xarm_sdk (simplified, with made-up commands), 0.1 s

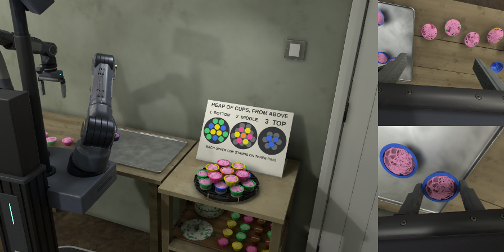R 550 78 818, 16 7 -98, -42 91 0, 59. L 411 253 1031, 0 0 -100, 0 100 0, 110. Base. Camera -1058 -903 1644, 87 27 -41, 30 -95 2
right.set_servo_cartesian([549.6, 77.6, 818.3, -180.0, 10.1, -154.9])
right.set_gripper_position(455)
left.set_servo_cartesian([410.6, 252.8, 1030.6, -179.9, -0.1, -180.0])
left.set_gripper_position(850)
base.move(0.0, 0.0, 0.0)

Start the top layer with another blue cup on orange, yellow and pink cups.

right.set_servo_cartesian([536.7, 40.6, 846.6, -179.9, 9.9, -157.5])
right.set_gripper_position(425)
left.set_servo_cartesian([410.5, 252.4, 1030.8, -180.0, -0.1, -180.0])
